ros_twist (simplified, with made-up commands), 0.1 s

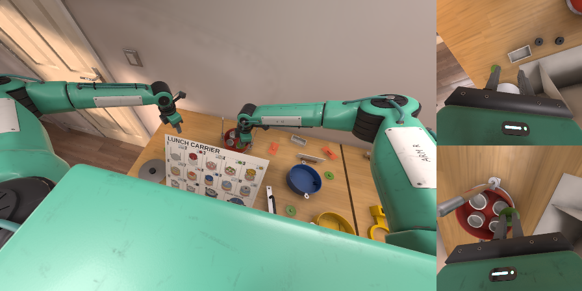R 565 5 97, -1 0 -100, -94 -35 1, 12. L 522 334 175, 4 -1 -100, -54 -84 -1, 38. Base. Camera 124 20 737, 52 13 -84, 25 -97 0

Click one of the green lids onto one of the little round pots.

right_twist: {linear: {x: 0.050, y: 0.011, z: -0.016}, angular: {x: -0.01, y: -0.01, z: 0.09}}
right_gripper: {position: 0.000}
left_twist: {linear: {x: -0.067, y: 0.128, z: -0.185}, angular: {x: 0.02, y: 0.06, z: -0.54}}
left_gripper: {position: 0.038}
cmd_vel: {linear: {x: 0.000, y: 0.000}, angular: {z: 0.00}}
